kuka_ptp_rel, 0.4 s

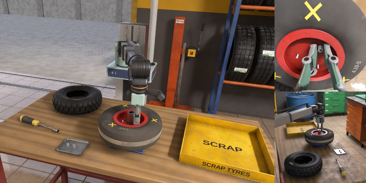R joints -19 97 195 195 0 -97 -79, 849 273 126, 0 0 -100, 99 14 0, 14. Torso joints 566. Base. Camera 1614 427 586, -90 -19 -39, -23 97 5

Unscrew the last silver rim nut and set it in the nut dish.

PTP_REL {A1 -0.10, A2 0.57, A3 1.2, A4 1.2, A5 -0.02, A6 -0.68, A7 26.76}
